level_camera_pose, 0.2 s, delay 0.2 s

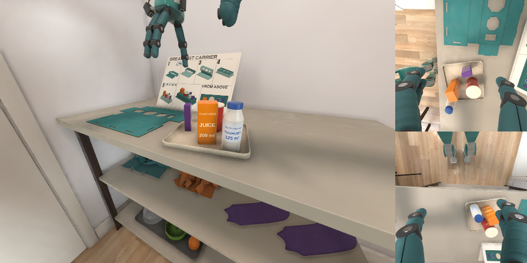R 102 -67 157, 0 100 0, -93 0 37, 126, tips 0 -75 146, 12 74 147, -12 74 147. L -74 -40 421, -6 99 -8, 46 10 88, 126, tips 0 75 145, 12 -74 147, -12 -74 147. Base. Head 22 24. Camera 177, 0 40 91, 100 0 0
R526483289500600500407500537126t500500500i500500500m500500500 L481490355494599492546510588126t500500500i500500500m500500500 B500500500 E500500

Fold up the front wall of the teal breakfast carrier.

B503509500
